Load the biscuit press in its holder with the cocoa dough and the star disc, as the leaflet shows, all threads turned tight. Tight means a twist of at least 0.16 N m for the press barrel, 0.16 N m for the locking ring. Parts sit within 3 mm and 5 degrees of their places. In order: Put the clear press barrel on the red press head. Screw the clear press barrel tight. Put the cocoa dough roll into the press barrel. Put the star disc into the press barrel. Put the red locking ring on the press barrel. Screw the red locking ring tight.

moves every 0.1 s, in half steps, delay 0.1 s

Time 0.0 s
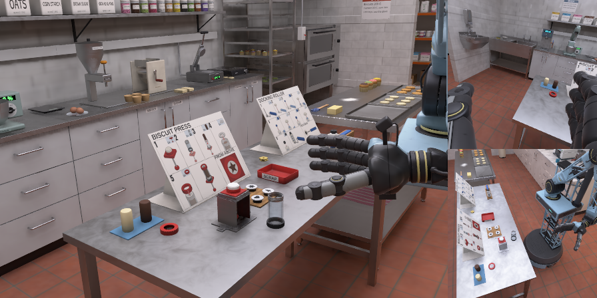C518 R543575450406512531530490595152t500408676i530590678m500590678r470590678e608455458

hold
B495500500
B482500500
B469500500
B464500500
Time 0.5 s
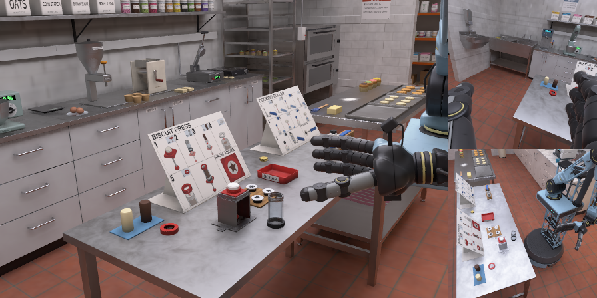C518 R549575447406512531530490595152t500408676i530590678m500590678r470590678e614455454

B470500500
B484500500
hold
hold
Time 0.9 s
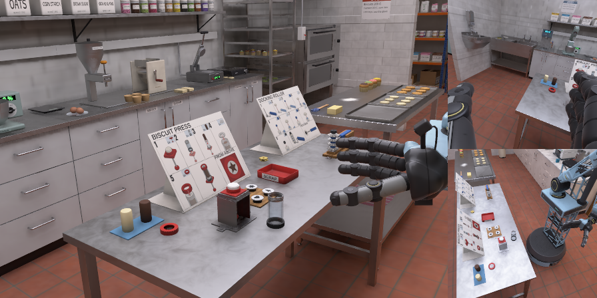C518 R556575443406512531530490595152t500408676i530590678m500590678r470590678e621455450

hold
hold
R486502513490512493500t500503500i500497500m500497500r500497500
R471504530476524485500t500506500i500494500m500494500r500494500
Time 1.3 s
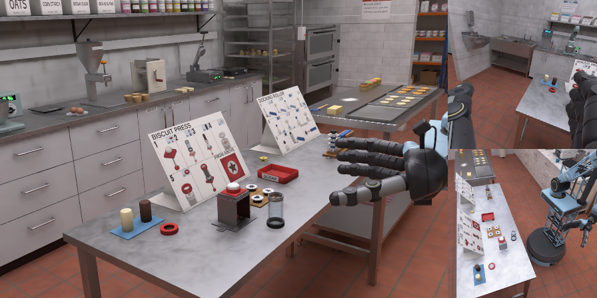C518 R556576444407515534533492594152t500408676i530590678m500590678r470590678e621454452

R455504551463536476500t500509500i500491500m500491500r500491500
R447500567452544471500t500510500i500490500m500490500r500490500
R442494576447548468500t500510499i500490499m500490499r500490499e519438616
R446488582444546469500t500508499i500489499m500489499r500489499e546442603
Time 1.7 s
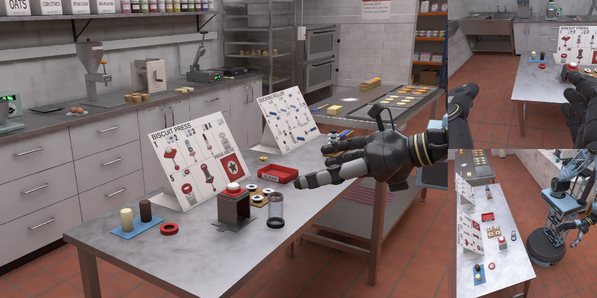C518 R545577458427545551561512578134t500420676i530577679m500577679r470577679e620443472

R450480587442544472500t500507500i500489500m500489500r500489500e562446593
R454472593443542475500t500506500i500489500m500489500r500489500e562454589
R459468596446538479500t500507500i500489500m500489500r500489500e555462585
R465464592450534483500t500508500i500489500m500489500r500489500e543470581
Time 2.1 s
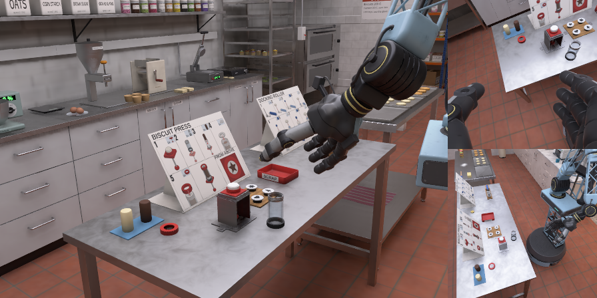C518 R536573478453577544585526546113t500427676i530564678m500564678r470564678e633433490

R474462590453532487500t500508499i500489500m500489500r500489500e537476580
R476456594455532490500t500509499i500495500m500495500r500495500
R480452600458532494500t500509500i500495500m500495500r500495500
R486448601460532495500t500510500i500496500m500496500r500495500
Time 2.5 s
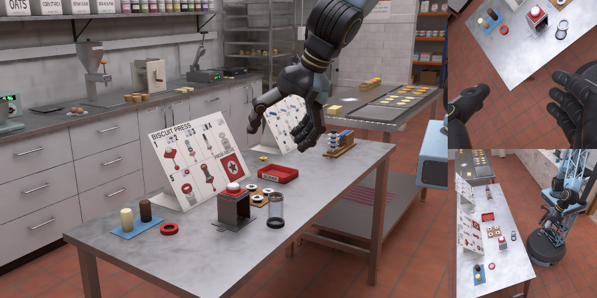C518 R531563500469592522595530510093t500438676i530554678m500554678r470554678e641429507

R490444601463532497500t500511500i500496500m500496500r500496500
R496440599469532500500t500503500
R501440598472532501500t500510500i500492500m500492500r500493500
R505438595476532503500t500499500i500499500m500499500r500499500
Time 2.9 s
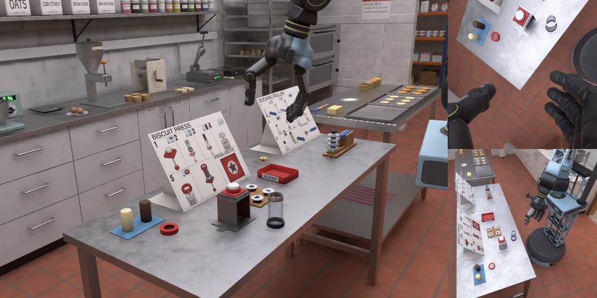C518 R530551519472596509594529483083t500444676i530550678m500550678r470550678e650428517

R507438596478532502500t500503500
R510436593483534502500
R514434591487534502500
R517434588492536503500
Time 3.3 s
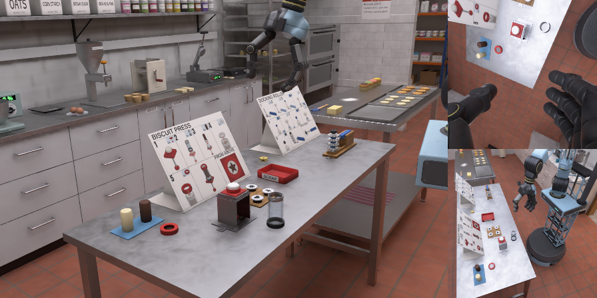C518 R533535541470595502584527453080t500447676i530550678m500550678r470550678e659427522

R517434588494536503500
R517436583496536503500
R519440575500536500500
R518450561501530498500
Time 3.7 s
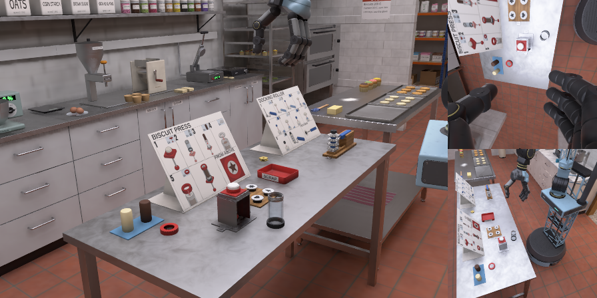C518 R536523557470595507570527434080t500447676i530550678m500550678r470550678e666427524

R512466542501522498500
R505484521503512499500
R501494507
hold
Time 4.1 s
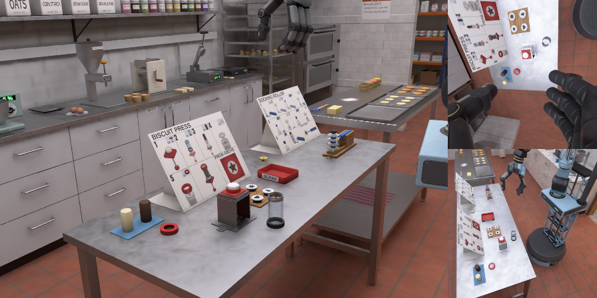C518 R538518563471595511563527427080t500447676i530550678m500550678r470550678e667427524

R500500500500500500500
hold
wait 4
R500500500501500498500
R500500500500500496500
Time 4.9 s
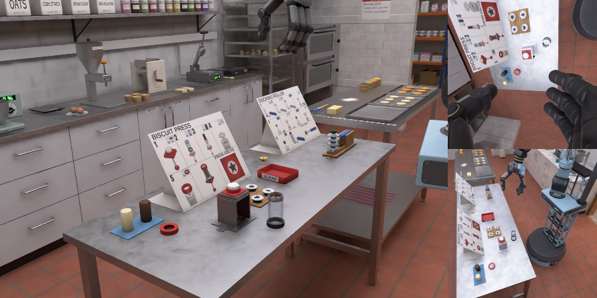C518 R538518563471595511563527427080t500447676i530550678m500550678r470550678e666427524

hold
R501502498500502496500
R503502499500502496500
R500502500500500496500
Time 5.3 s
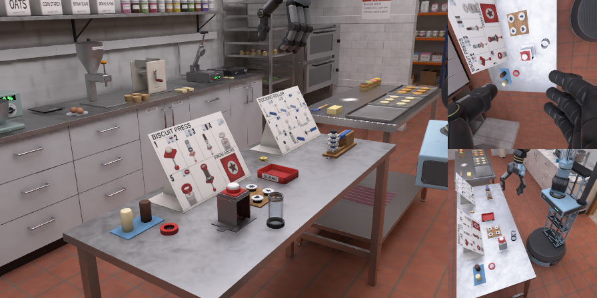C518 R538518562475596511563525427080t500447676i530550678m500550678r470550678e665427523

R498504499500500496500e483500489
R498504499499502493500e481500485
R501504498499502493500
R498504499499500493500
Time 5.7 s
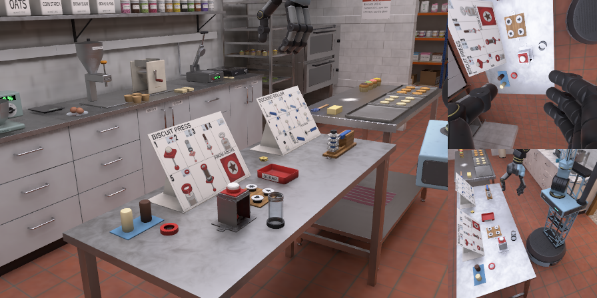C518 R538519562479597511564522426080t500447676i530550678m500550678r470550678e661427521

R500506500499500493500
R500506500497502492500
R500506500497502492500
R500506500497502492500
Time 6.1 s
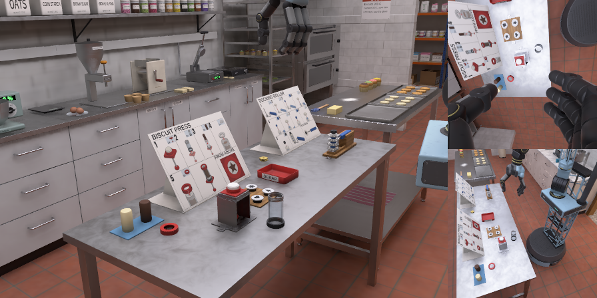C518 R538520562484598510564518425080t500447676i530550678m500550678r470550678e657427521

R500508500497500492500
R500508500497500494500
R499506502497502494500
R499506502497502494500
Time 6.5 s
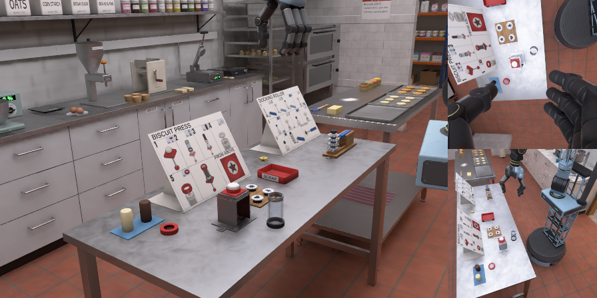C518 R538522562489599507565513425080t500447676i530550678m500550678r470550678e653428521

R500508500497500494500
R500506500497500494500
R502504501497500494500e482500509
R499506502497500494500e485500512
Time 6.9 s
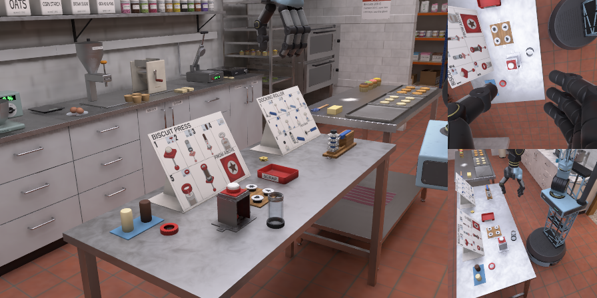C518 R538523562494600505565508424080t500447676i530550678m500550678r470550678e649428521

R501508503495502493500
R501510503493502492500
hold
R501508503495500493500
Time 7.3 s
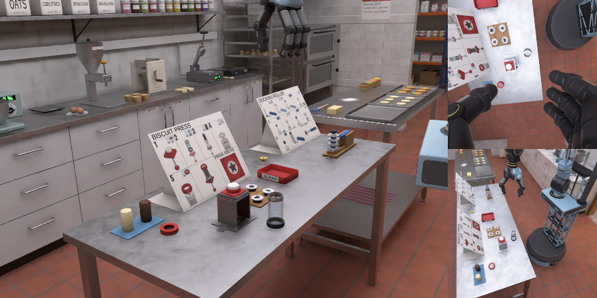C518 R538524562497600503564504423080t500447676i530550678m500550678r470550678e647428523

R501506503496500495500
R499502502496500498500
R500500500498500499500
hold
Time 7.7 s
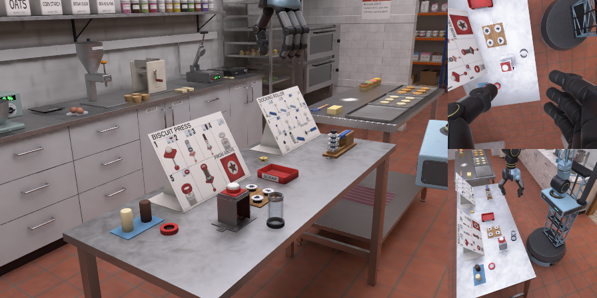C518 R539525563499600500564501424080t500447676i530550678m500550678r470550678e645428524

hold
hold
hold
R502502501
R502508501e500508504
